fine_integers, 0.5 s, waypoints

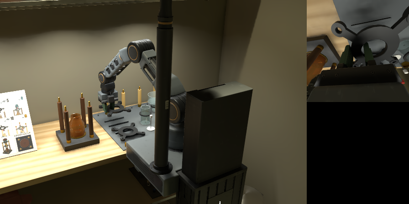R 583 99 102, 1 0 -100, -1 -100 0, 29. Base. Camera -929 735 880, 78 -47 -41, -51 -86 2
58315,9892,10223,31403,-232,147,2946,0,0,0

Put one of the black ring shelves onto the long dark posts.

55982,18605,24241,31395,-372,161,0,-5,0,3
